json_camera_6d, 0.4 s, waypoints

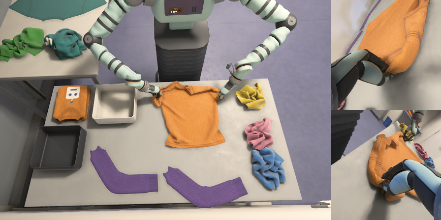R -58 -85 1170, 3 42 91, 100 4 -6, 0, tips 12 39 102, 19 48 105, 4 48 104. L 325 -81 1158, 3 42 91, 68 -67 29, 0, tips 13 -35 103, 17 -47 104, 3 -46 104. Base. Camera 1797, -3 -42 -91
{"right": {"position": [-0.058, -0.085, 1.170], "rotation": [0.063, -0.906, 0.418, 0.997, 0.043, -0.056], "gripper": 0.000, "thumb": [0.012, 0.039, 0.102], "index": [0.019, 0.048, 0.105], "middle": [0.004, 0.048, 0.104]}, "left": {"position": [0.325, -0.081, 1.158], "rotation": [-0.729, -0.611, 0.308, 0.684, -0.670, 0.290], "gripper": 0.000, "thumb": [0.013, -0.035, 0.103], "index": [0.017, -0.047, 0.104], "middle": [0.003, -0.046, 0.104]}, "base": [0.000, 0.000, 0.000]}

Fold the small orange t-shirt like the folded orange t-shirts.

{"right": {"position": [-0.061, -0.093, 1.150], "rotation": [0.063, -0.907, 0.417, 0.997, 0.043, -0.056], "gripper": 0.000, "thumb": [0.018, 0.067, 0.084], "index": [0.016, 0.023, 0.091], "middle": [0.004, 0.037, 0.099]}, "left": {"position": [0.328, -0.088, 1.138], "rotation": [-0.730, -0.609, 0.309, 0.683, -0.672, 0.287], "gripper": 0.000, "thumb": [0.018, -0.067, 0.084], "index": [0.016, -0.025, 0.092], "middle": [0.004, -0.038, 0.099]}, "base": [0.000, 0.000, 0.000]}
